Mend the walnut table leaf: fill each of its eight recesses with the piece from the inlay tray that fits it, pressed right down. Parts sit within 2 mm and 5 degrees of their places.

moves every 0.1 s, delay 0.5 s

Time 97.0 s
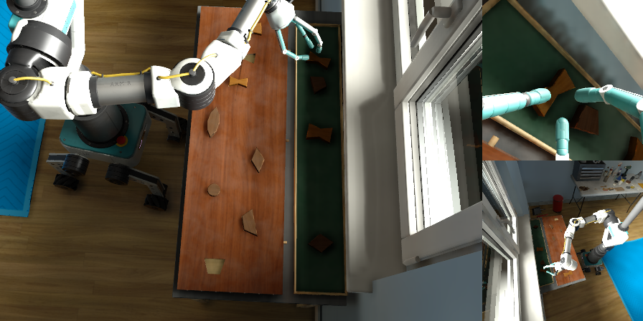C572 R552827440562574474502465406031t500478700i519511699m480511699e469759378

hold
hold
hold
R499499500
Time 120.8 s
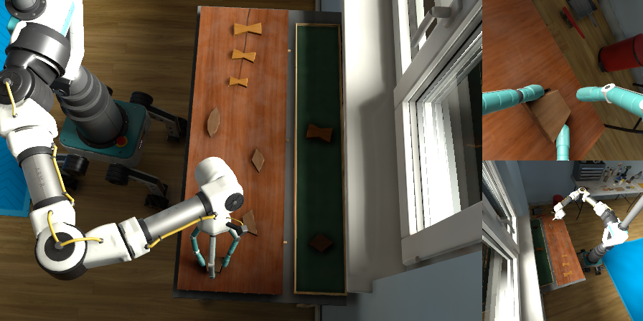C572 R480829279496578438411468466044t500469700i521512699m473516700e408750281

Rt500498500i502501500m498501500
R499500501t500497500i503502500m498501500
Rt500493500i506504500m495502500
Rt500491500i508505500m493503500
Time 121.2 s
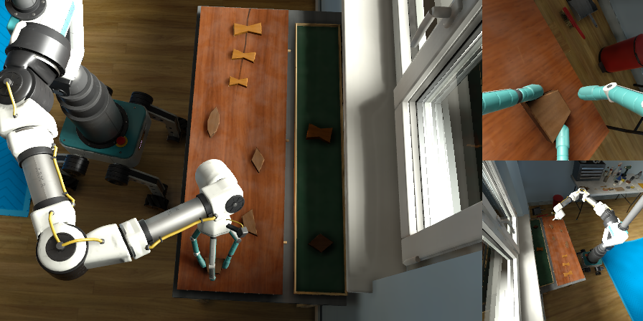C572 R480831278496578437411468466047t500469700i523513699m472516700e408751281

Rt500490500m492503500
Rt500493500i502501500m495501500
R500496501t500490500i503502500m492503500
R500489501t500490501m492502500
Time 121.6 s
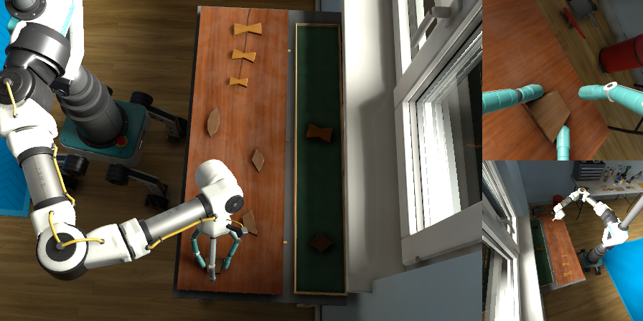C572 R480832278496578437411469466049t500468699i524514699m472517700e408751281

R501484501t500491501m492502500
R503481501t500501501m500499501
R509484500t500505500i496497500m506498500
R517489500t500506500i495497500m507497500
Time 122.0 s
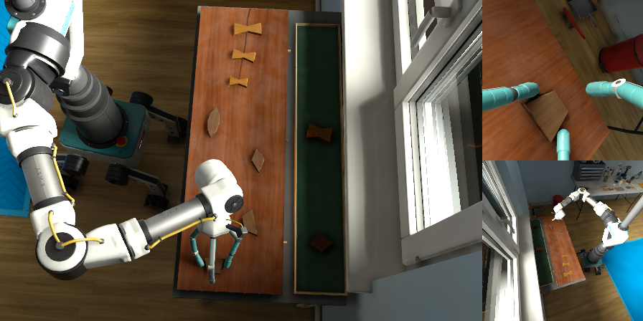C572 R480831278496578437411469466061t500463699i532518699m468520699e408751281

R521497499i501501501m503499500e516497507
R520503500
R514509500
R507513500
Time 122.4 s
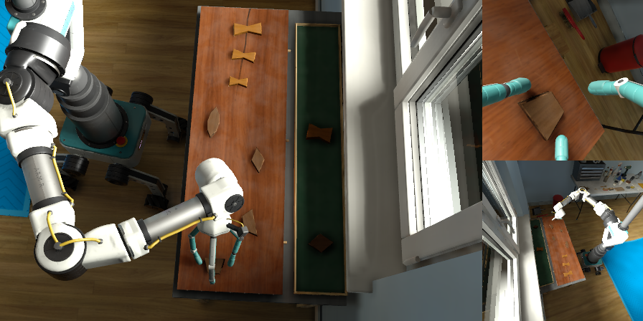C572 R480828278496578437411469466074t500454700i534520699m460522699e407750281

R502513500
hold
hold
Rm495498501
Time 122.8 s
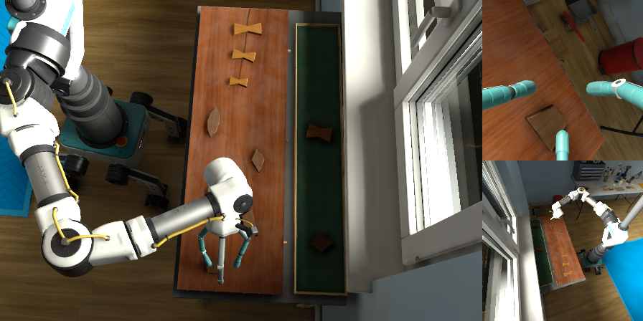C572 R486826278496578437411468466065t500460700i532519700m466520699e412749283

Rm493497502
Rm492496502
Rt500498500i503501500m488497502
R499498500t500492500i508504500m481500502
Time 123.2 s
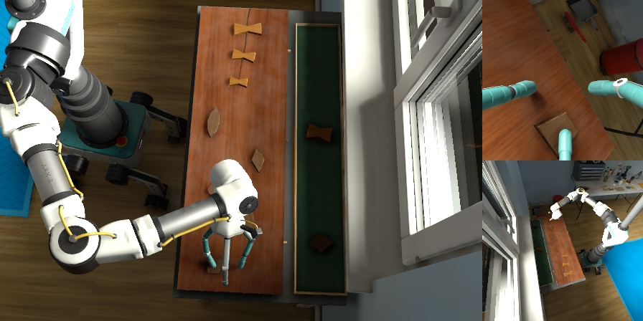C572 R488830278496578437411468466065t500460700i534520700m470522698e414750284

R499492500t500487500i512507500m473504501
R497481501t500484500i514508500m466508500
R494471502500499499500t500484500i515508499m460513498
R489460502500496499500t500484500i515509500m463515496
R483453501500492499500t500484500i515509500m484511498
